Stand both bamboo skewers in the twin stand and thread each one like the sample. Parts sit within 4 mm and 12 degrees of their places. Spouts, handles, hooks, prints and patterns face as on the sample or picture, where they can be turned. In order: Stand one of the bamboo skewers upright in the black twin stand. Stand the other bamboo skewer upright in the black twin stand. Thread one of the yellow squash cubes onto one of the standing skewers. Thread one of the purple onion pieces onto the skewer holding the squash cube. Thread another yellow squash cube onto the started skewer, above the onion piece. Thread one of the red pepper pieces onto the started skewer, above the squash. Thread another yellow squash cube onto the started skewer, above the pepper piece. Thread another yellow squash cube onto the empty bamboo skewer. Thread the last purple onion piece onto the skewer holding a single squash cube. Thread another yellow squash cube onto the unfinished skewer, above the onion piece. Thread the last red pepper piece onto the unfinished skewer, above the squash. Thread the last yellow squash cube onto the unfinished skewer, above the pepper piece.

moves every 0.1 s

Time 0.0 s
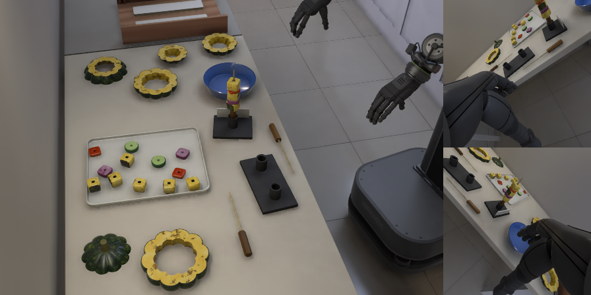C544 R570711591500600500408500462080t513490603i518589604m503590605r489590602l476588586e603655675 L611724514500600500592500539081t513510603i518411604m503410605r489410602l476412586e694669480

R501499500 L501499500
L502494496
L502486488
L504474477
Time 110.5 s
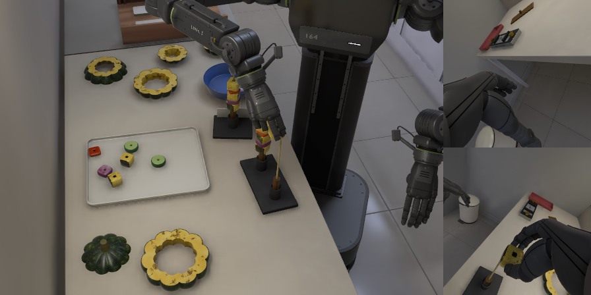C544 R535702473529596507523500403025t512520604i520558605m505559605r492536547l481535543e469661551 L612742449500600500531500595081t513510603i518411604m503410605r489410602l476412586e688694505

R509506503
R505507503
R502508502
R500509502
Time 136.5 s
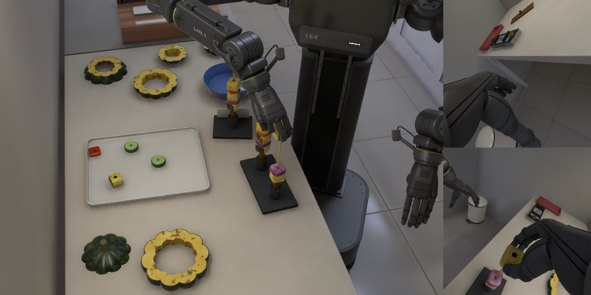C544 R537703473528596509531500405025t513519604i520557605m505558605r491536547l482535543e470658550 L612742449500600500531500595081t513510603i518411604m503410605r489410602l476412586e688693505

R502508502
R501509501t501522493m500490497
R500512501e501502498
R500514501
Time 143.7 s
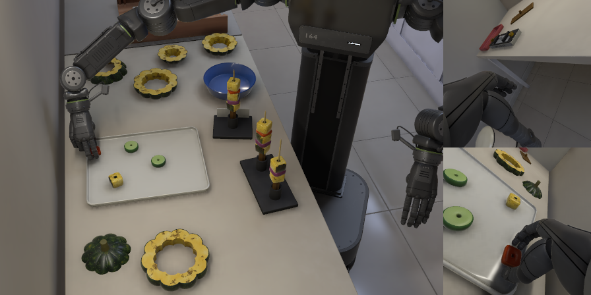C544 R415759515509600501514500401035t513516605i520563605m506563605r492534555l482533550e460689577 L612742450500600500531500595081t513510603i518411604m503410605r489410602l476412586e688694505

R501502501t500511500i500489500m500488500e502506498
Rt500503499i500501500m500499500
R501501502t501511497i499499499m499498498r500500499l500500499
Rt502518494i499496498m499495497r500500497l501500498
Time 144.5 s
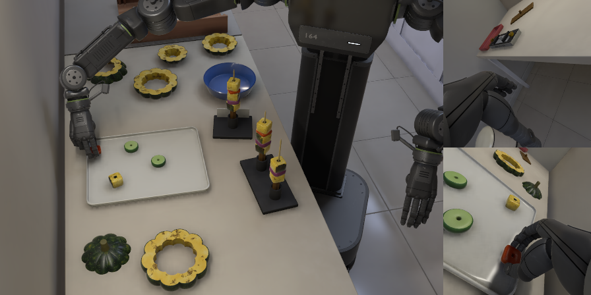C544 R416757515509600501514500401026t513521604i520559605m505560605r492534552l482533547e460688580 L612742449500600500532500595081t513510603i518411604m503410605r489410602l476412586e688693505

R540467488r500500498l500500498
R553467484500503500500
R561469481499503500500r500500498l500501498
R564472479499504499500
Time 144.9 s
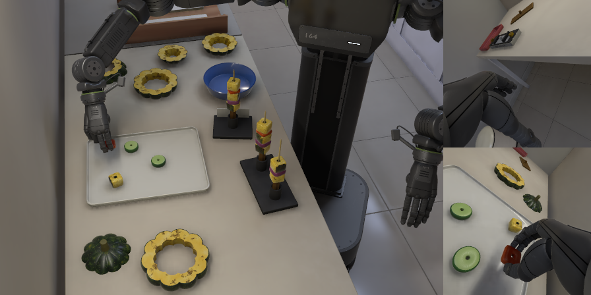C544 R429748510509600502512501401026t513520604i520558605m506560605r492534550l482534545e458681592 L612742450500600500531500595081t513510603i518411604m503410605r489410602l476412586e688693505

R565473478499504499500
R565472478499504499500r500501498l500501499
R564472478500504499500
R564471478500504499500
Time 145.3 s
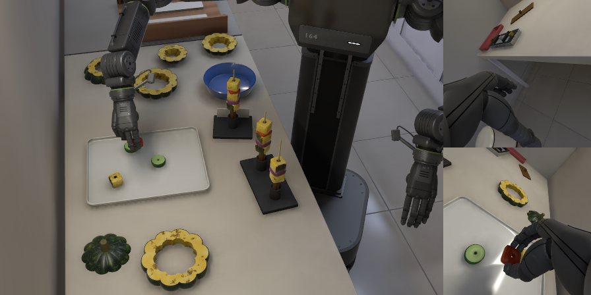C544 R450739503509600501507500400026t513520604i520558605m506560605r492535548l482535543e458677596 L612742450500600500531500595081t513510603i518411604m503410605r489410602l476412586e688693505

R563471478500504499500
R563470478499505500500
R562470478499505500500r500501499e498494480
R562470478499505500500
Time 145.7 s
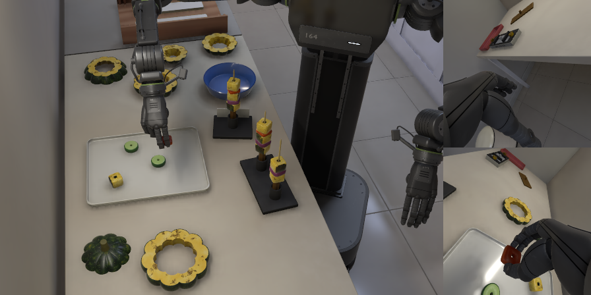C544 R470730495509600500502500400026t513520604i520558605m506560605r492535547l482535543e458676592 L612742450500600500531500595081t513510603i518411604m503410605r489410602l476412586e688693505

R562470478500504499500
R562471479500504499500
R562471479500504499500
R563471479500504499500
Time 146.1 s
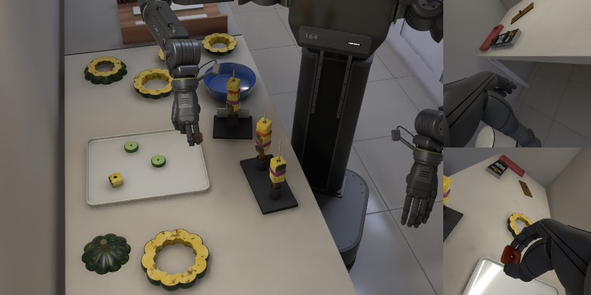C544 R490721488509600500498500400026t513520604i520558605m506560605r492536547l482535543e458675582 L612742450500600500531500595081t513510603i518411604m503410605r489410602l476412586e688694505

R563471479500505500500
R563471480500505500500e513487447 Le500500500
R562472480499504500500e516483447
R561473481499504500500e520480447
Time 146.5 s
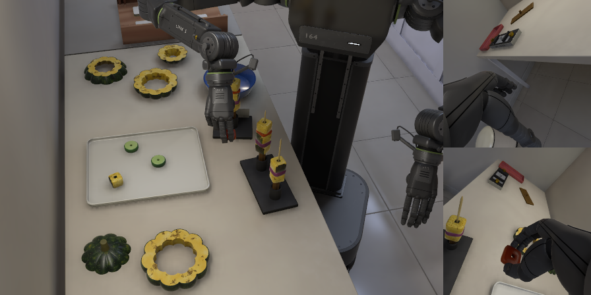C544 R510712481509600500492500400026t513520604i520558605m506560605r492536547l482535543e462671565 L612742449500600500531500595081t513510603i518411604m503410605r489410602l476412586e688694505

R557474482499503500500
R547478486500503499500e522482458
R536483489500502499500e519480469
R521490494
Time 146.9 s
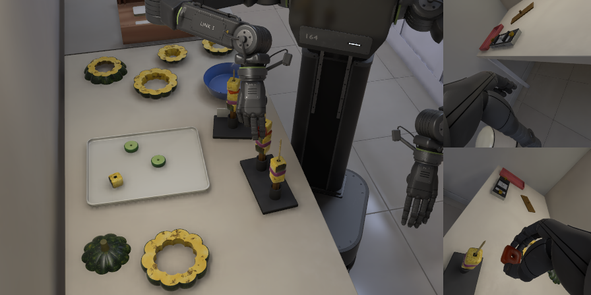C544 R526704475510600499489500401026t513520604i520558605m506560605r492536547l482535543e468665551 L612742449500600500531500595081t513510603i518411604m503410605r489410602l476412586e688694505

R510495498
hold
hold
hold
hold
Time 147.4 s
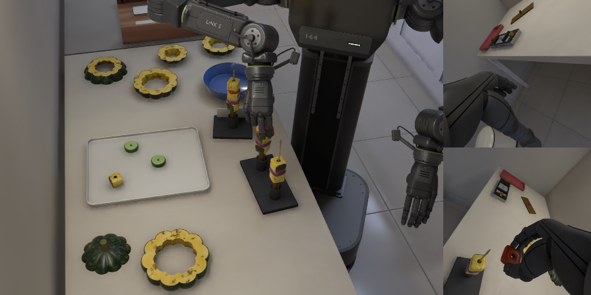C544 R529703474510599499489500401026t513520604i520558605m506560605r492536547l482535543e470663549 L612742449500600500531500595081t513510603i518411604m503410605r489410602l476412586e688694505

hold
R499500502
R498500502
R498500502500501501500
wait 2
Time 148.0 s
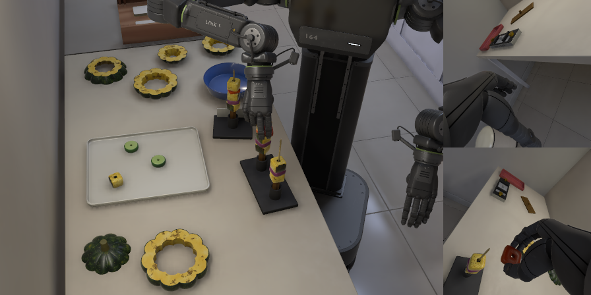C544 R528704475509600499488500401026t513520604i520558605m506560605r492536547l482535543e470663549 L612742450500600500531500595081t513510603i518411604m503410605r489410602l476412586e688694505

R501499501500500500500
Rt499516496m500491497
R504499501t500524492i499487496m499487495
R509500500t501527490i498486495m499486494
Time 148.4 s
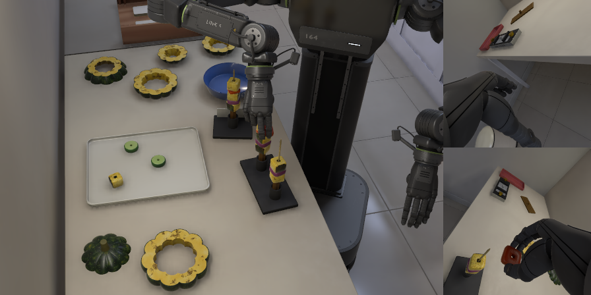C544 R529703475509600499488500401026t512520604i520558605m506559605r492536547l482535543e470663549 L612742449500600500531500595081t513510603i518411604m503410605r489410602l476412586e688694505

R516501499t503528490i498485495m499484494e509489489
R521502499t504529490e512486486
R521502499
R517503500t504529489
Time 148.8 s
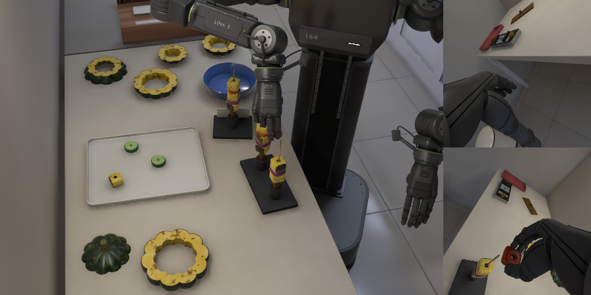C544 R534704474509600499488500401025t511520604i520557605m505558605r492536547l482535543e473660545 L612742449500600500531500595081t513510603i518411604m503410605r489410602l476412586e688694505

R512503500
R506505500
R503507501
R501509501
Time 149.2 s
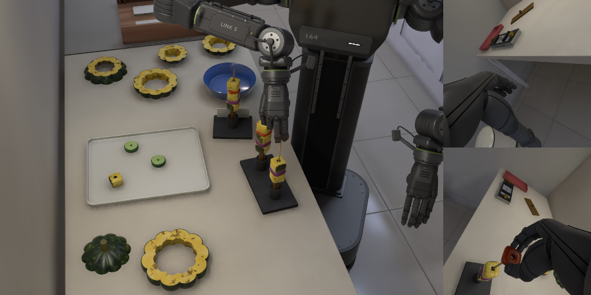C544 R537706473509600499488500401024t511520604i520557605m505558605r492536547l482535543e475660543 L612742449500600500531500595081t513510603i518411604m503410605r489410602l476412586e688694505

R500510501
R500509501
R500509501
R499509502
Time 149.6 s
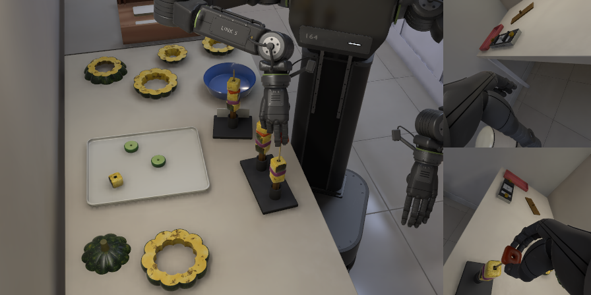C544 R538708473509600499488500401024t511521604i520557605m505558605r492536547l482535543e475661542 L612742450500600500531500595081t513510603i518411604m503410605r489410602l476412586e688694505

R499511502
R499513501
R499513501
Rt505529489
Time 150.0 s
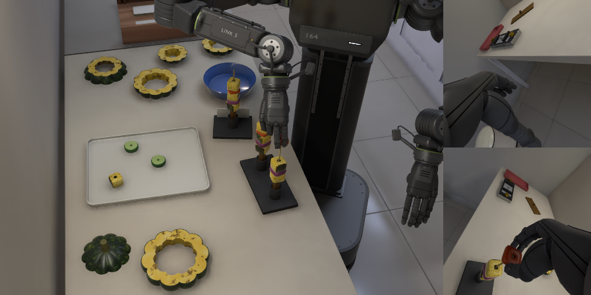C544 R538710474509600498488500401024t512521604i520557605m505558605r492536547l482535543e474663542 L613742450500600500531500595081t513510603i518411604m503410605r489410602l476412586e688694505

hold
hold
hold
R499511501t502531488i498485495
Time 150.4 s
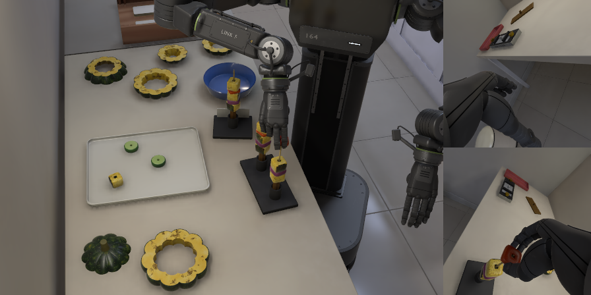C544 R538711474509600498488500401024t514520604i520557605m505558604r492536547l482535543e474663542 L613742450500600500531500595081t513510603i518411604m503410605r489410602l476412586e688694505

R499517501
R499523501500500498500t502532487
R499526501500500497500
R498527502500500496500
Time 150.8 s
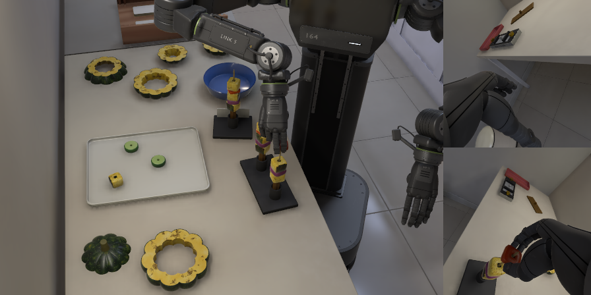C544 R538715473511599498488499401024t514521604i519557605m505558604r492536547l482535543e474666542 L613742450500600500531500595081t513510603i518411604m503410605r489410602l476412586e688694505

R498528502500500495500
R498528502500500495500
R499528502500500495500e497516503
R499525501500500496500t501531487e498512502
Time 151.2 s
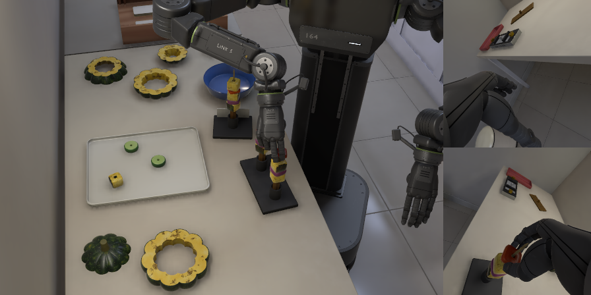C544 R537722474516599498488500401024t514521604i519557605m505558604r492536547l482535543e473671544 L613742450500600500531500595081t513510603i518411604m503410605r489410602l476412586e688694505

R499521501
R499516501
hold
hold
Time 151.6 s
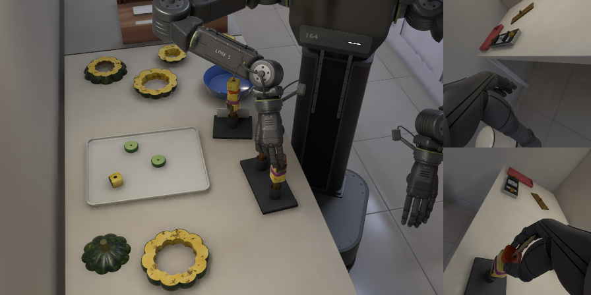C544 R537726473518598497488499401024t514521604i519557605m505557604r492536547l482535543e472672544 L613742450500600500531500595081t513510603i518411604m503410605r489410602l476412586e688694505

Rt502532487
hold
hold
R500504502
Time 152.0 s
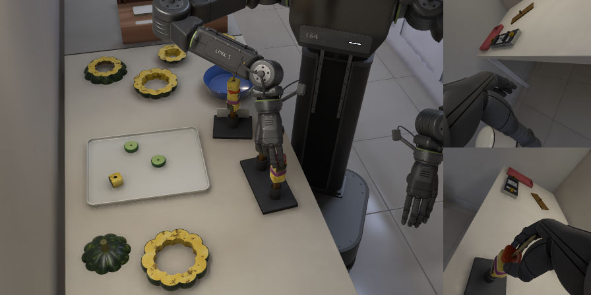C544 R537726473518598497488499401024t514521604i519557605m505557604r492536547l482535543e472672544 L613742450500600500531500595081t513510603i518411604m503410605r489410602l476412586e688694505

R500501502
R500500502
hold
hold
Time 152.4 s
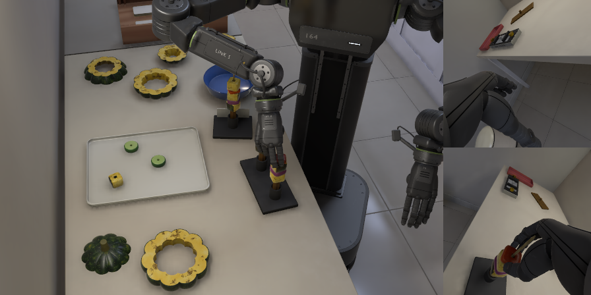C544 R537725473518598498488500401024t514521604i519557605m505558604r492536547l482535543e472672544 L612742449500600500531500595081t513510603i518411604m503410605r489410602l476412586e688694505

hold
R500500501t501517495i499492498m500492498
R500499501t501500500i500499500m500499500
Rt500499500i500501500m500501500
R500499501t500499500i500502500m500502500
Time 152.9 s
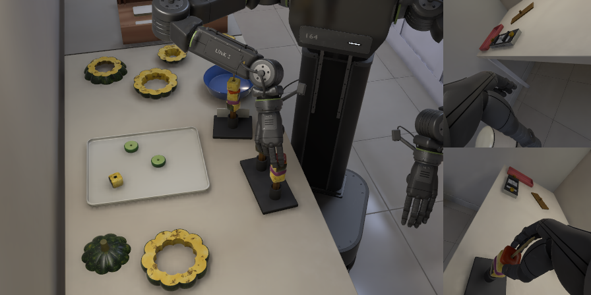C544 R537725474518598498488500401029t514517605i519559605m505559605r492536547l482535543e472672544 L612742449500600500531500595081t513510603i518411604m503410605r489410602l476412586e688693505

R500498501t500500499i500502500m500502500
R498497501t500499500i500502500m500502500
R493492502t499492500i500509500m500509500r500500502l500499502
R485488504t499492500i500509500m500509500r500499503
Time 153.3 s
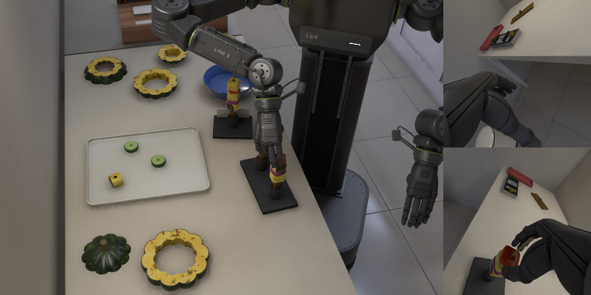C544 R536724474518598498488500401039t513513605i519565605m505565605r492535548l482535544e472671545 L612742449500600500531500595081t513510603i518411604m503410605r489410602l476412586e688693505

R468490508500504500500t499495500i500506500m500506500r500498506l501498505
R451497512499507499500i500501500m500501500r500499505l500500503
R439506515499512499500r500500503l500500503e477503543
R433514516499515498500r500500502e477507547
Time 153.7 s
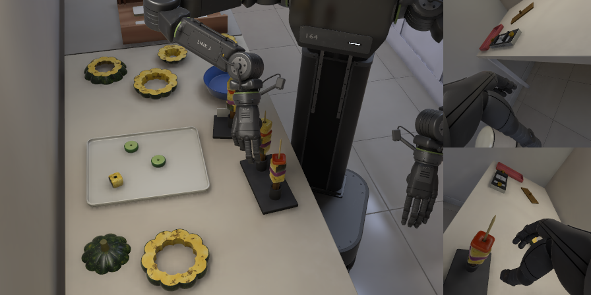C544 R524723476519598496482499402045t513510604i519568605m505569605r492534553l482534548e466671555 L612742449500600500532500595081t513510603i518411604m503410605r489410602l476412586e688693505

R431518516499517498500r500500502e481506546
R431520516499518498500l501499502
R431520516499518499500
R430519516499519499500r500500501
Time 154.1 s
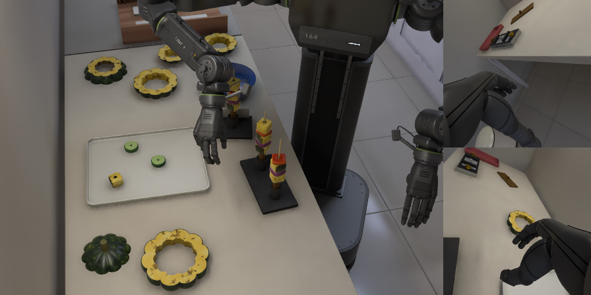C544 R499730481520598491461499408045t513510604i519568605m505568605r492534555l482533550e460674570 L612742450500600500532500595081t513510603i518411604m503410605r489410602l476412586e688694505

R430518516499519499500
R430518515499519499500
R430517515499518498500
R430516514499518498500
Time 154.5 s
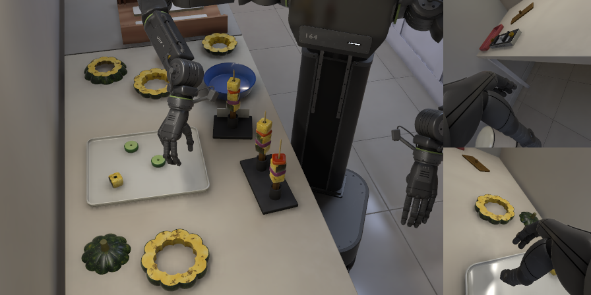C544 R476736486520597485443499418045t513510604i519568605m505568605r492534556l482533550e458676581 L612742450500600500531500595081t513510603i518411604m503410605r489410602l476412586e688694505

R430516514498518498500e499502518
R430515514498519499500e499500515
R430515514499519499500
R430514514499519499500
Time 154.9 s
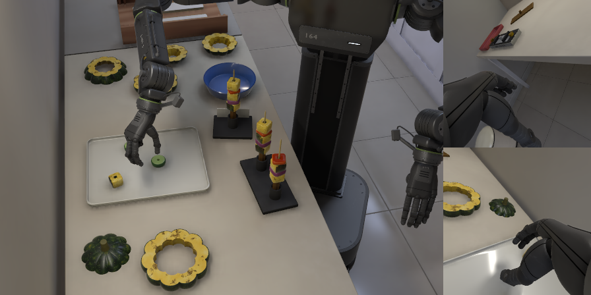C544 R454741490518596480427500431045t513510604i519568605m505568605r492534556l482533550e458676587 L612742450500600500531500595081t513510603i518411604m503410605r489410602l476412586e688694505

R432514513499518499500
R436513513499517499500
R447510511499514499500
R460507508499511500500
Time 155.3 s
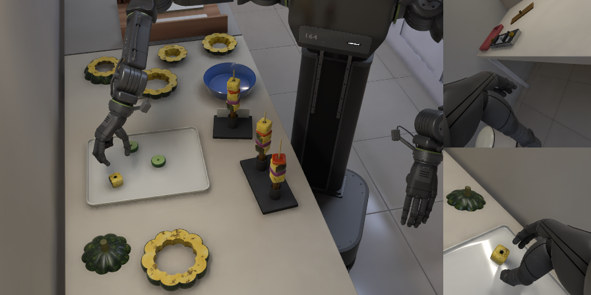C544 R433745494516596476416501445045t513510604i519568605m505568605r492534556l482533550e458678588 L612742450500600500531500595081t513510603i518411604m503410605r489410602l476412586e688694505

R477503505
R489501502
hold
hold
hold
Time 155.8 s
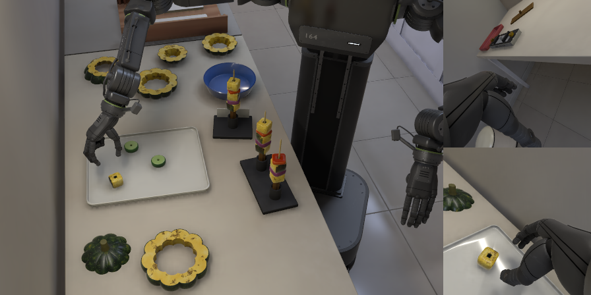C544 R429746494515596475414500449045t513510604i519568605m505568605r492534556l482533550e458678587 L612742450500600500531500595081t513510603i518411604m503410605r489410602l476412586e688694505

hold
hold
R502499500
hold
hold
R502499501
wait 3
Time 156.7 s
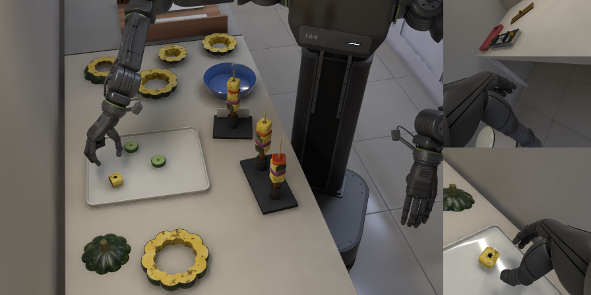C544 R429746494515596475414500449045t513510604i519568605m505568605r492534556l482533550e458678587 L612742450500600500531500595081t513510603i518411604m503410605r489410602l476412586e688694505

R505504494500501500500
R508510488500502500500
R512519482500503500500
R512525481500503500500e504508474
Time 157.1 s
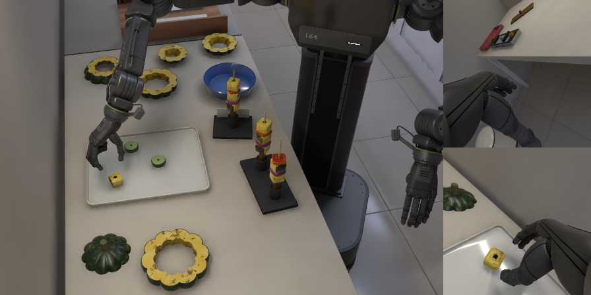C544 R431749491514596475413500450045t513510604i519568605m505568605r492534556l482533550e458680584 L612742450500600500531500595081t513510603i518411604m503410605r489410602l476412586e688694505

R511526485e504508477
R507522491
R504514497
hold
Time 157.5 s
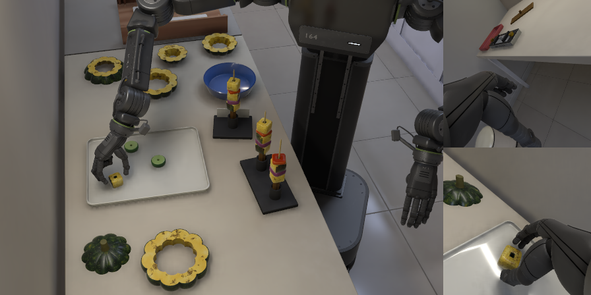C544 R434756487514596475412500452045t513510604i519568605m505568605r492534556l482533550e459682578 L612742449500600500531500595081t513510603i518411604m503410605r489410602l476412586e688694505

hold
hold
hold
R501500500t500506500i501494500m500495500
Rt500511500i501489500m500489500
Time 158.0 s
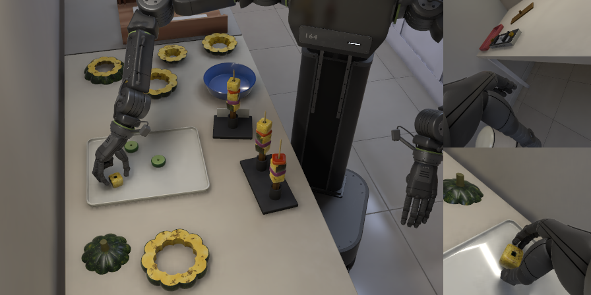C544 R434757487514596475412500452040t513513605i520565605m505566605r492534556l482533550e459682577 L612742450500600500531500595081t513510603i518411604m503410605r489410602l476412586e688694505

R500501501t500512500i500488500m500488500
Rt500511500i500488500m500489500
R500500501t500501500i499499500m500499500
Rt501509498i499498499m500499499r500500498l500500499
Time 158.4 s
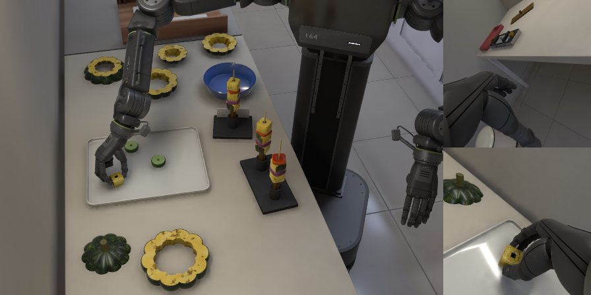C544 R434757487514596475412500452028t513517605i520558606m505558606r492534556l482533550e459682577 L612742450500600500531500595081t513510603i518411604m503410605r489410602l476412586e688693505

R501499501t501517495i499495498m500496497l500500498
R501497500t501518494i499493497m500493497r500500497
R504488500t501518495i499489497m499490497l501500498
R511479499r500500498l501500498
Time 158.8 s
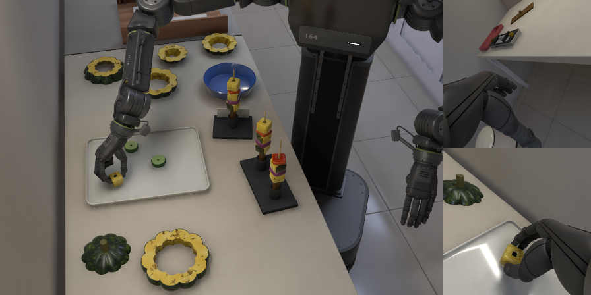C544 R434756487514596475412500452026t513520604i520559605m505559605r492534553l482533548e459682577 L612742450500600500531500595081t513510603i518411604m503410605r489410602l476412586e688694505

R526472498499496500500r500500498
R541469495500492500500m500491497r500500498l500500498
R555470493500487500500
R562472492500484500500r500500498l500500498
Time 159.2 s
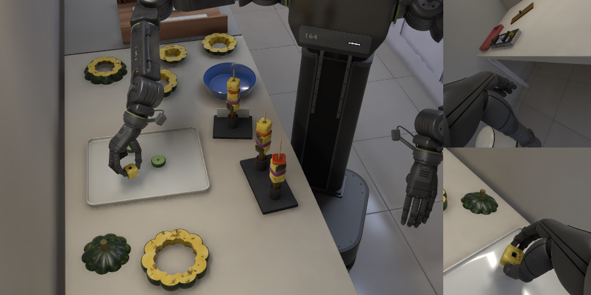C544 R445747485516596475416500446026t513519604i520558605m505558605r492534551l483533546e459680580 L612742450500600500531500595081t513510603i518411604m503410605r489410602l476412586e688694505

R565471491500482500500e499489500
R565470491500481499500r499500498l500501498
R564467491500480499500
R563465491500480499500
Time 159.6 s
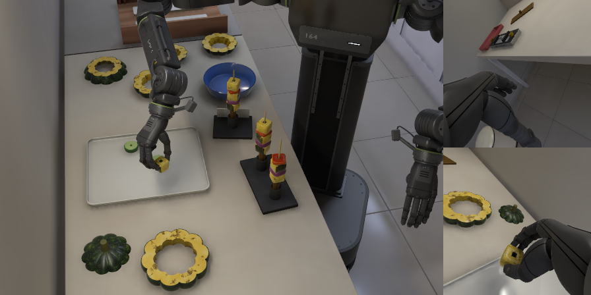C544 R468737482521596479430500428026t513519604i520558605m505558605r491534548l482534544e458677580 L612742450500600500531500595081t513510603i518411604m503410605r489410602l476412586e688694505

R563463491500480500500r500501499l500501499
R562463491500480500500
R562462491500481500500
R562462492500481499500e504486477 Le499500499
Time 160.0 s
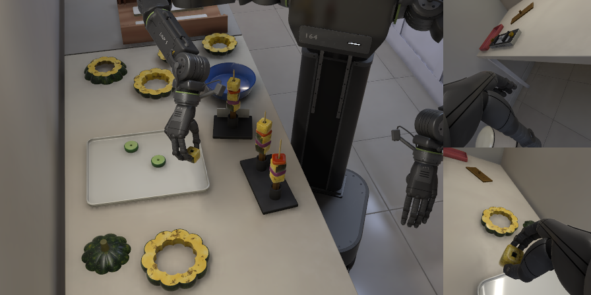C544 R485727479524596484445500417026t513519604i520558605m505558605r492534548l482535543e459674576 L612742450500600500531500595081t513510603i518411604m503410605r489410602l476412586e688694505

R562462493500481499500e506483475
R562462494500481499500r500501499
R561463494500481500500
R561463495500481500500
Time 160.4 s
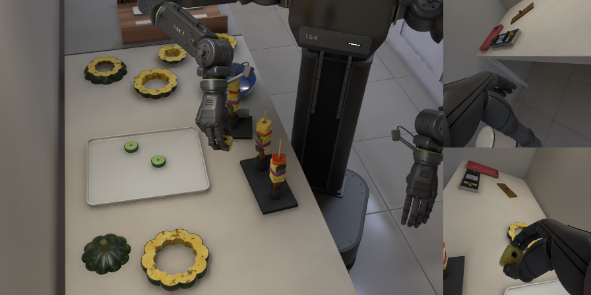C544 R505715477527596489463500407026t513519604i520558605m505558605r492535547l482535543e461669568 L612742450500600500531500595081t513510603i518411604m503410605r489410602l476412586e688694505

R560464495500481500500
R556466496500482500500
R547472497500485499500
R535479498500489499500
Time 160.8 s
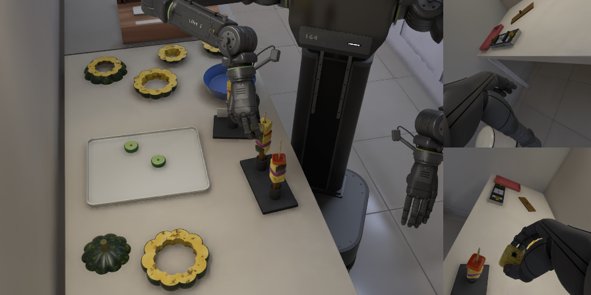C544 R525703475528596495484500401026t513519604i520558605m505558605r492535547l482535543e465664558 L612742449500600500531500595081t513510603i518411604m503410605r489410602l476412586e688694505

R521487500
hold
hold
hold
hold
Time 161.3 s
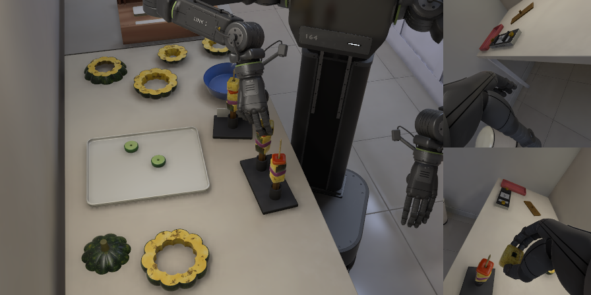C544 R528701475529596496488500401026t513519604i520558605m505558605r492535547l482535543e466663555 L612742449500600500531500595081t513510603i518411604m503410605r489410602l476412586e688694505

hold
hold
hold
R499500501
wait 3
R506500501t502520495m500490497r500501500
R512500500t502521494i498489497e505496491
